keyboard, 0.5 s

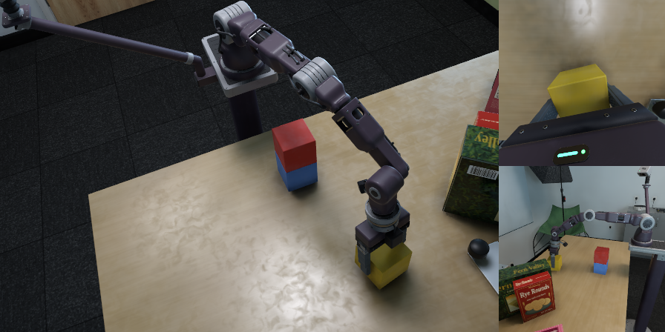R 164 991 492, 5 99 -9, 85 0 53, 87. Camera 1041, -11 77 62, 99 15 0

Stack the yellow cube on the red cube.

> a33 r76 w56 e2 x10
